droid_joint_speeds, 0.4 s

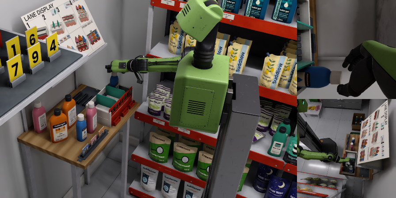R joints -11 59 83 -17 8, 501 -601 1072, 39 -69 -61, 92 36 18, 41, tips 15 19 124, 24 74 125, 6 75 125, -10 40 66. Torso joints 906. Base. Camera 57 1075 2125, 12 -81 -58, -98 -19 7

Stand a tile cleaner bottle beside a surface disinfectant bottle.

[-0.11, 0.16, 0.16, -0.12, 0.17, 0.57, 0.000, 0.000, 0.000, 0.000, 0.000, 0.000, 0.000, 0.000, 0.000, 0.000, 0.000, 0.000, 0.000, 0.000, 0.000, 0.000]
